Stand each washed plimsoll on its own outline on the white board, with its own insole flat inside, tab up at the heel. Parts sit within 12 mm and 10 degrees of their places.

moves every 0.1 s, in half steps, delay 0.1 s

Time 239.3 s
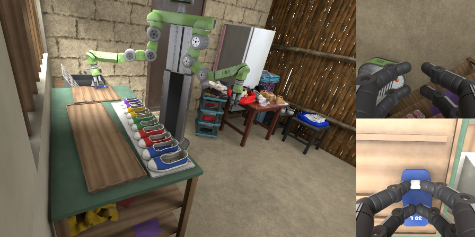C526 R340648670512599508447500585009t519487647i518513647m482506646r482494646e408576677 L619621588501600500490500400012t518515647i518486647m482486647r482514647e563585633

R502496502m500480489
R502486502
R502470502
R500450500
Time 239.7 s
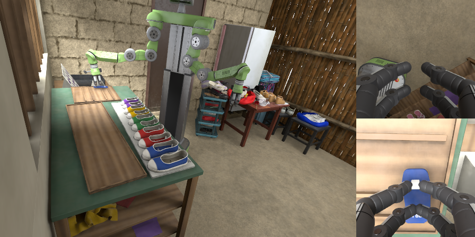C526 R340646670512599508447500585006t519489646i518512646m482506645r482495645e408576677 L619621588501600500490500400012t518515647i518486647m482486647r482514647e563585633

R500436500
R500426502
R504428501
R511444492500506500500
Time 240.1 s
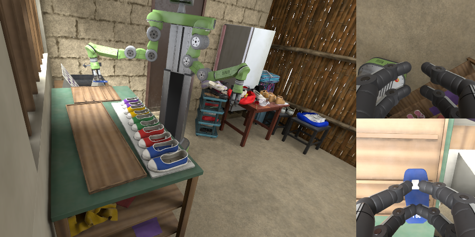C526 R340632670512599508447500585005t519490646i518511646m482506645r482495645e409570677 L619621588501600500490500400012t518515647i518486647m482486647r482514647e563585633

R521462480500516500500
R541480460498530500500
R560492440498544502500
R575498424498556502500e559536489
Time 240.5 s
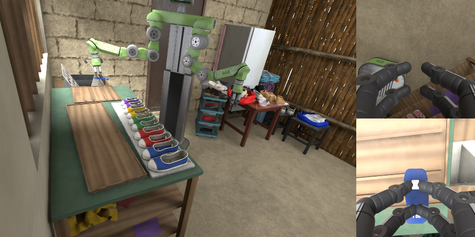C526 R346626663512599505462500592005t519490646i518511646m482506645r482495645e413567676 L619621588501600500490500400012t518515647i518486647m482486647r482514647e563585633

R583500415498562502500
R589500412499566504500
R589498410499566504500
R589500410498566502500
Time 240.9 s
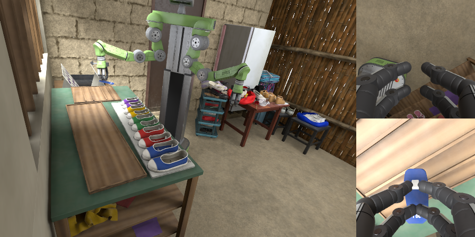C526 R364625645508600500507500600005t519490646i518511646m482506645r482495645e427575674 L619621588501600500490500400012t518515647i518486647m482486647r482514647e564585633

R589502410500566502500
R589502410500566502500
R589500410500566502500
R588500408502566502500e524514485
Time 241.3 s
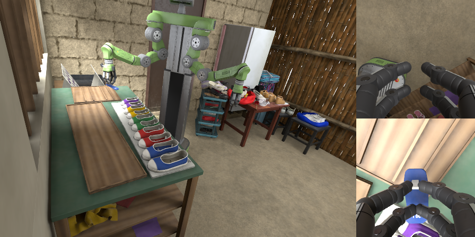C526 R385625623504600497558500581005t519490646i518511646m482506645r482495645e439584672 L620621588501600500490500400012t518515647i518486647m482486647r482514647e563585633

R588500408502568502500e516506479
R588502408502566502500e511506471 Le500498500
R588502408502566502500
R586500408502566502500e505498452
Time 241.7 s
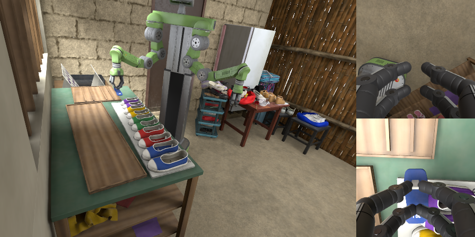C526 R402626605501600499587500549005t519490646i518511646m482506645r482495645e442585668 L620621588500600500490500400012t518515647i518486647m482486647r482514647e563585633

R586498408502566500500e506488446
R586498408502566500500e506492436 Le500498500
R586500408504566499500e508494427 Le500496500
R586500408504566499500
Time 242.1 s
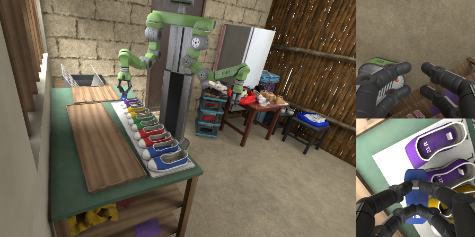C526 R420626585500600502600500502005t519490646i518511646m482506645r482495645e443584657 L620621588501600500490500400012t518515647i518486647m482486647r482514647e563585633

R586498406502566498500
R586500406502566498500
R586500408502568498500
R586502408502568498500
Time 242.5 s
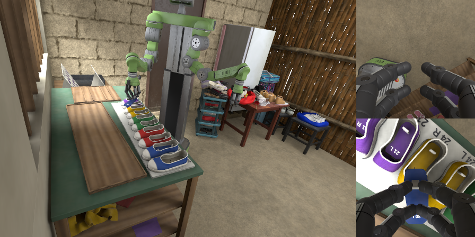C526 R439626565502600505589501455005t519490646i518511646m482506645r482495645e446583639 L620621587501600500490500400012t518515647i518486647m482486647r482514647e563585634

R585502410501564496500
R576500418499558496500e526462432
R564500431499552496500
R547500450497538496500
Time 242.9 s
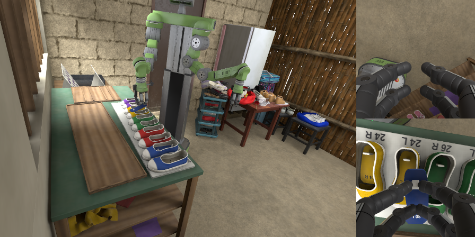C526 R458627545506600506556502417005t519490646i518511646m482506645r482495645e453575618 L620621587501600500490500400012t518515647i518486647m482486647r482514647e563584634

R529502470497522496500
R510500486498510498500
hold
hold
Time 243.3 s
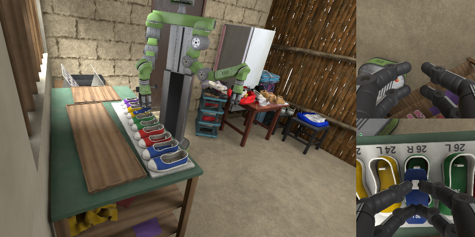C526 R462628541508600505547501412005t519490646i518511646m482506645r482495645e455573615 L620621588500600500490500400012t518515647i518486647m482486647r482514647e563584634

R498498502
hold
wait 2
R497498505
hold
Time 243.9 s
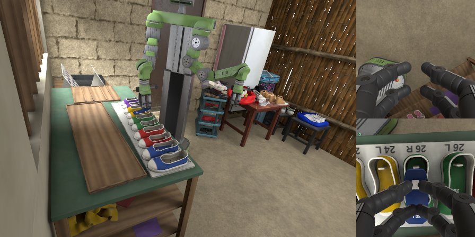C526 R462628541508600505547500412005t519490646i518511646m482506645r482495645e455573615 L620621587500600500490500400012t518515647i518486647m482486647r482514647e563584634

hold
hold
B501502500
B505506500
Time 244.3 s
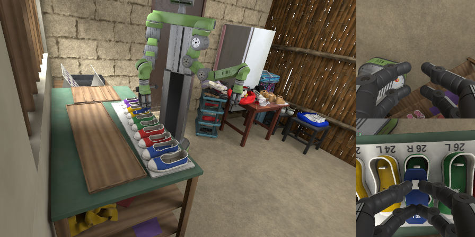C526 R462628541508600505547500412005t519490646i518511646m482506645r482495645e455574615 L620621587500600500490500400012t518515647i518486647m482486647r482514647e563584633

B511513500
B517521500
B522528500
B527534500
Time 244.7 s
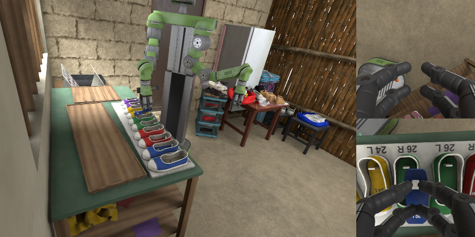C526 R466627534508600504547500412005t519490646i518511646m482506645r482495645e458573609 L623621581501600500490500400012t518515647i518486647m482486647r482514647e567584628

B532539500
B535544500
B538548501
B540551501
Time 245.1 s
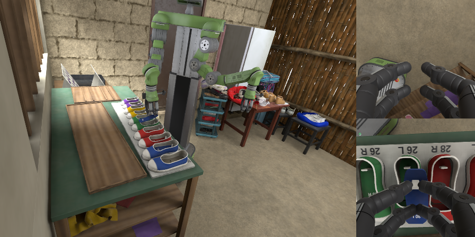C526 R479628511508600505547500412005t519490646i518511646m482506645r482495645e472573585 L637621558501600500490500400012t518515647i518486647m482486647r482514647e581584604

B543553500
B544554500
B544554500
B543554500
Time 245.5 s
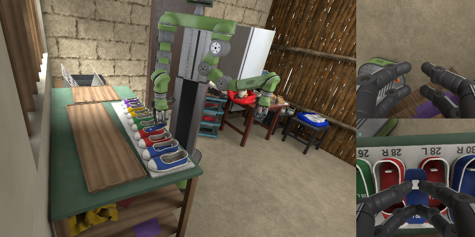C526 R495628485508600505548500412005t519490646i518511646m482506645r482495645e487573559 L652622532500600500491500400012t518515647i518486647m482486647r482514647e596584578

B542553500
B540550501
B537546501
B534541500
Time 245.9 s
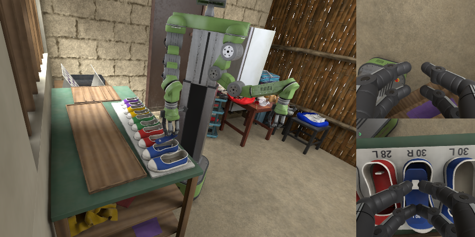C526 R509628461508600505548501412005t519490646i518511646m482506645r482495645e501574535 L667622508500600500491500400012t518515647i518486647m482486647r482514647e610584555

B530537500
B525531500
B519525500
B514518500
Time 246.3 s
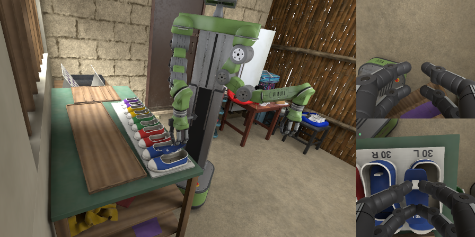C526 R518628445508600505548501412005t519490646i518511646m482506645r482495645e510574520 L675622493500600500491500400012t518515647i518486647m482486647r482514647e618584539

B509511500
hold
hold
hold
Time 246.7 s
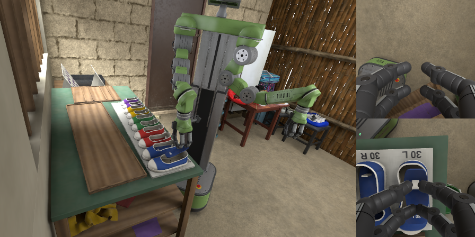C526 R520628443508600505548500412005t519490646i518511646m482506645r482495645e512574517 L677621490500600500491500400012t518515647i518486647m482486647r482514647e620584536

hold
hold
hold
hold
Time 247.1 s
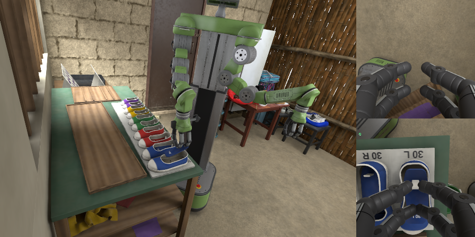C526 R520628443508600505548500412005t519490646i518511646m482506645r482495645e512573517 L677621490500600500491500400012t518515647i518486647m482486647r482514647e620584536

Rt500515493i500480490
hold
hold
R493508503500498500500
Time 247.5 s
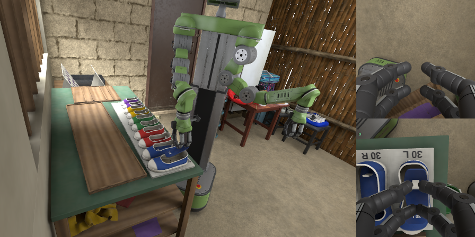C526 R520628443508600505548500412005t519490646i518511646m482506645r482495645e512574517 L677621490500600500491500400012t518515647i518486647m482486647r482514647e620584536

R489518504
R489528504498498500500
R492534502
R496536503
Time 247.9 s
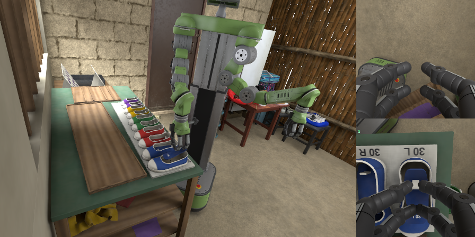C526 R518632443508600504549500413005t519490646i518511646m482506645r482495645e511575517 L677621490500600500491500400012t518515647i518486647m482486647r482514647e620584536

R499532504498500500500
R501528506495500507500
R505522507492498514500t500511495i500484493m500485492r500515492
R505516505491500516500t500504499i500494498m500495498r500505498
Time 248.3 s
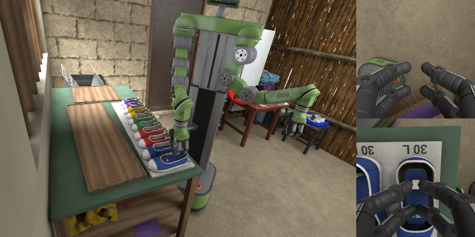C526 R518640443503600502549500413005t519490646i518511646m482506645r482495645e513579520 L677621490500600500491500400012t518515647i518486647m482486647r482514647e620584536

R505510505492500514500t500499500i500501500m500501500r500499500
R501504504495500507500t500499500i500501500m500501500r500499500
Rt500499500i500501500m500502500r500499500
Rt500498500i500502500m500502500r500498500
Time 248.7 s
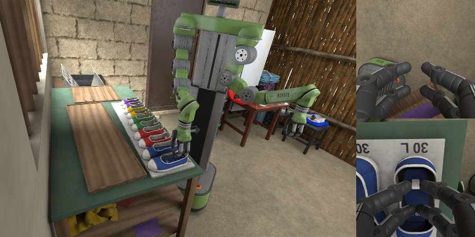C526 R519642443496600498549500413009t519488646i518513646m482508646r482493646e515582522 L677621490500600500491500400012t518515647i518486647m482486647r482514647e620584536

Rt500497499i500503499m500503499r500497499
Rt500497499m500502500r500497500
R501498504m500505500r500495500
Rt500500501i500500501m500505501r500494501
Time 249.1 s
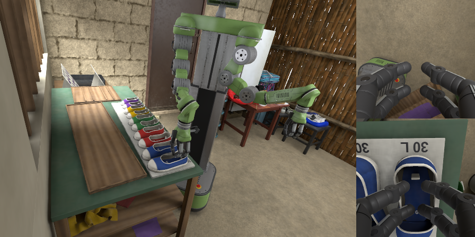C526 R518642443497600498549500413015t519485646i518516646m482510645r482491645e515582522 L677621490500600500491500400012t518515647i518486647m482486647r482514647e620584536

Rt500500501i500500501m500505501
R498496502r500496501
R498480502
R498460502
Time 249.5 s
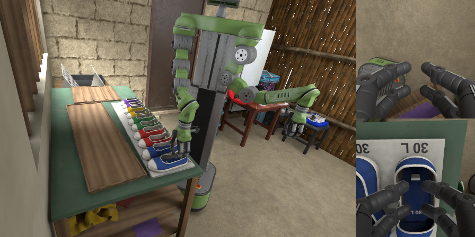C526 R519640443497600498549500413015t519484647i518516646m482515646r482485646e515582522 L677621490500600500491500400012t518515647i518486647m482486647r482514647e620584536

R498434502502500498500
R498416502
R498406502502500498500t500499500
R499408504504500497500t500497500i500503500m500503500r500497500
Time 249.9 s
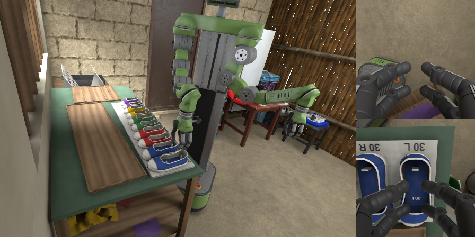C526 R518624443498600498549500413015t519484647i518516646m482516646r482484646e514576520 L677621490500600500491500400012t518515647i518486647m482486647r482514647e620584536

R498426519504500497500t500491500i500509500m500509500r500491500
R497448537502500498500t500487500i500514500m500514500r500486500
R495474570t500484500i500517500m500517500r500483500
R494490595t500486500i500515500m500515500r500485500
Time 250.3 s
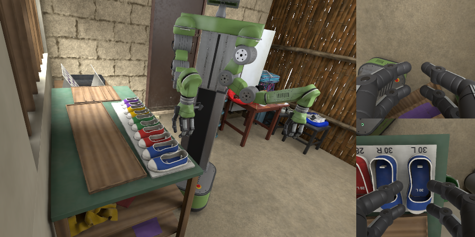C526 R518612449500600499549499413036t519473647i518526647m482525646r482474647e514573521 L677621490500600500491500400012t518515647i518486647m482486647r482514647e620584536

R493500583
R494502554
R497502525
R498502509
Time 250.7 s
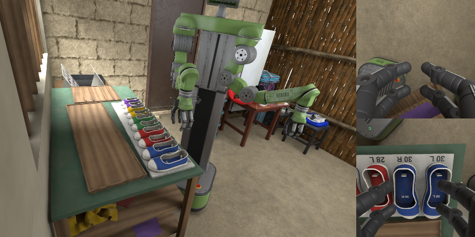C526 R517612463500600499549499413059t519462647i518538647m482537646r482463646e513577535 L677621490500600500491500400012t518515647i518486647m482486647r482514647e620584536

hold
hold
hold
hold
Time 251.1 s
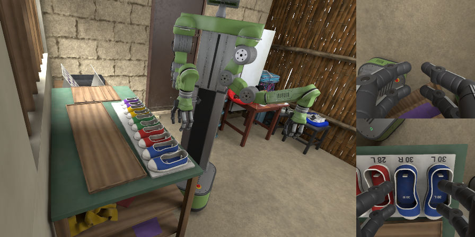C526 R517612463500600500549500413059t519462647i518538647m482538646r482462646e513577536 L677621490500600500491500400012t518515647i518486647m482486647r482514647e620584536

R499500504
R499500504
hold
hold
hold
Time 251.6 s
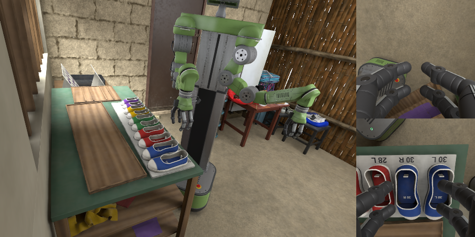C526 R517612464500600500549500413059t519462647i518538647m482538646r482462646e513577536 L677621490500600500491500400012t518515647i518486647m482486647r482514647e620584536

hold
hold
hold
hold
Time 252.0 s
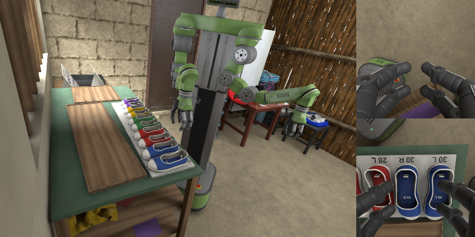C526 R517612464500600500549500413059t519462647i518538647m482538646r482462646e513577536 L677621490500600500491500400012t518515647i518486647m482486647r482514647e620584536

hold
hold
hold
hold
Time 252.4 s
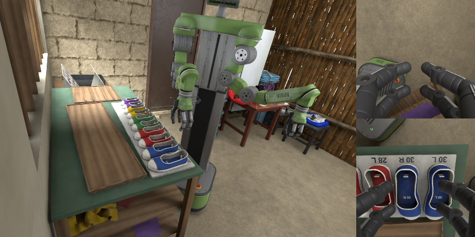C526 R517612464500600500549500413059t519462647i518538647m482538646r482462646e513577536 L677621490500600500491500400012t518515647i518486647m482486647r482514647e620584536

done
